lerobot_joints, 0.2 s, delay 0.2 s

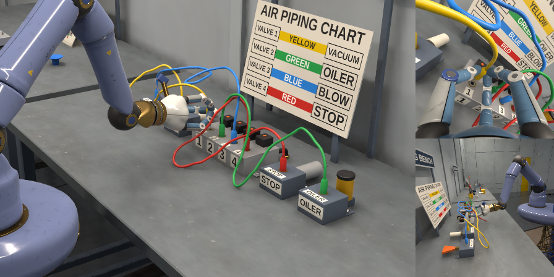R joints -49 46 -3 115 21 -60 76, 558 413 102, 87 46 -19, 49 -86 15, 7, tips 0 -15 146, 8 8 144, -3 8 143. Torso joints 529. Base. Camera 273 -1147 714, 17 90 -40, 98 -18 1
{"j1.pos": -48.8, "j2.pos": 46.4, "j3.pos": -2.6, "j4.pos": 114.6, "j5.pos": 20.9, "j6.pos": -60.4, "j7.pos": 76.2, "grip.pos": 5, "thumb_x.pos": 0.0, "thumb_y.pos": -15.5, "thumb_z.pos": 145.9, "index_x.pos": 7.5, "index_y.pos": 7.6, "index_z.pos": 144.0, "middle_x.pos": -3.1, "middle_y.pos": 7.9, "middle_z.pos": 142.7, "t1.pos": 529.2, "forward.pos": 0.0, "left.pos": 0.0, "turn_left.pos": 0.0}

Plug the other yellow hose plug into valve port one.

{"j1.pos": -47.6, "j2.pos": 46.1, "j3.pos": -1.8, "j4.pos": 114.6, "j5.pos": 20.6, "j6.pos": -58.7, "j7.pos": 78.0, "grip.pos": 9, "thumb_x.pos": 0.0, "thumb_y.pos": 8.0, "thumb_z.pos": 132.5, "index_x.pos": -15.6, "index_y.pos": -8.5, "index_z.pos": 125.8, "middle_x.pos": 14.2, "middle_y.pos": -8.2, "middle_z.pos": 126.4, "t1.pos": 529.2, "forward.pos": 0.0, "left.pos": 0.0, "turn_left.pos": 0.0}
